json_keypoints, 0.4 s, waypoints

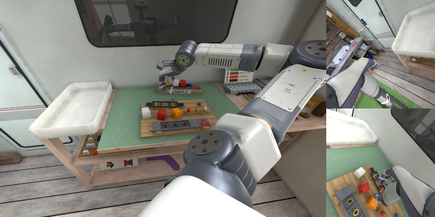R 367 -553 229, 0 1 -100, 90 -43 0, 34, tips 15 22 125, 23 71 126, 6 71 125, -10 40 66, -21 39 60. L 625 2 258, 0 0 -100, -100 0 0, 96, tips 15 12 123, 21 -106 124, 4 -106 125, -13 -107 122, -28 -104 102. Base. Head -59 39. Camera 95 -73 552, 40 -67 -63, -86 -52 0
{"right": {"points": [367.5, -553.8, 348.5, 343.1, -541.6, 228.6, 391.7, -564.7, 228.5], "thumb": [14.9, 22.3, 124.6], "index": [23.3, 71.0, 125.9], "middle": [6.5, 71.1, 125.3], "ring": [-9.7, 40.1, 66.4], "little": [-21.4, 39.1, 59.9]}, "left": {"points": [625.2, 2.6, 377.8, 567.1, 2.4, 257.8, 683.1, 2.4, 257.8], "thumb": [15.1, 12.0, 123.1], "index": [21.1, -105.7, 124.2], "middle": [4.0, -106.2, 125.3], "ring": [-12.5, -106.9, 121.6], "little": [-28.1, -104.4, 102.2]}, "base": [0.0, 0.0, 0.000], "head": [-1.026, 0.675]}

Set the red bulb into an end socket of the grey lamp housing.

{"right": {"points": [290.8, -660.8, 244.6, 272.1, -641.1, 124.6, 309.4, -680.8, 124.6], "thumb": [14.6, 21.8, 124.6], "index": [23.3, 71.3, 125.9], "middle": [6.4, 71.4, 125.4], "ring": [-9.6, 40.2, 65.7], "little": [-21.2, 39.1, 60.1]}, "left": {"points": [625.0, 2.3, 377.9, 567.0, 2.2, 257.9, 683.0, 2.3, 257.9]}, "base": [0.0, 0.1, 0.000]}
